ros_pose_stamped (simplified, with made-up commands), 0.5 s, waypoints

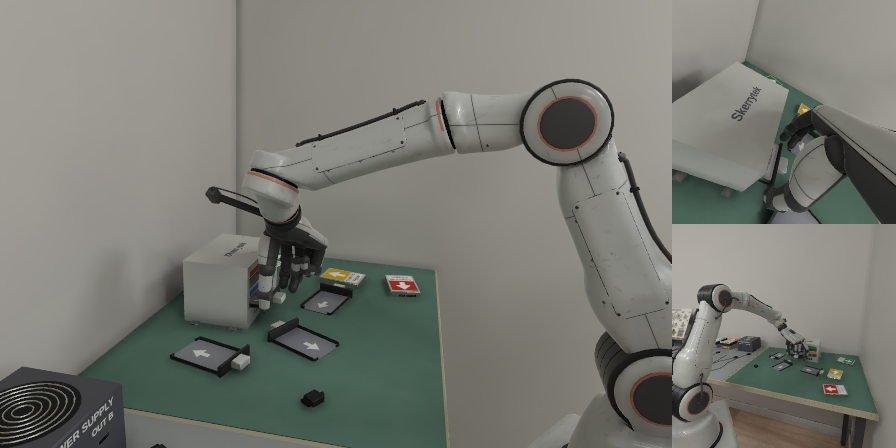R 648 210 862, 8 6 -99, 54 -84 0, 91, tips 21 11 177, 34 125 178, 9 120 178, -14 58 89, -30 54 81. Base. Camera -85 690 1251, 73 -62 -27, -63 -77 6
pose: {position: {x: 0.6478, y: 0.2099, z: 0.8617}, orientation: {x: -0.958, y: -0.284, z: -0.049, w: 0.017}}
gripper: {position: 0.0907}
thumb: {thumb_x: 0.0213, thumb_y: 0.0109, thumb_z: 0.1767}
index: {index_x: 0.0336, index_y: 0.1253, index_z: 0.1780}
middle: {middle_x: 0.0091, middle_y: 0.1204, middle_z: 0.1779}
ring: {ring_x: -0.0142, ring_y: 0.0577, ring_z: 0.0887}
little: {little_x: -0.0304, little_y: 0.0544, little_z: 0.0812}
base: {forward: 0.0000, left: 0.0000, turn_left: 0.000}

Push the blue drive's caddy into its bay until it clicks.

pose: {position: {x: 0.6344, y: 0.1996, z: 0.8614}, orientation: {x: -0.954, y: -0.271, z: -0.118, w: 0.049}}
gripper: {position: 0.0646}
thumb: {thumb_x: 0.0214, thumb_y: 0.0245, thumb_z: 0.1767}
index: {index_x: 0.0336, index_y: 0.1101, index_z: 0.1780}
middle: {middle_x: 0.0091, middle_y: 0.1064, middle_z: 0.1779}
ring: {ring_x: -0.0142, ring_y: 0.0567, ring_z: 0.0943}
little: {little_x: -0.0294, little_y: 0.0550, little_z: 0.0841}
base: {forward: -0.0004, left: -0.0003, turn_left: 0.000}
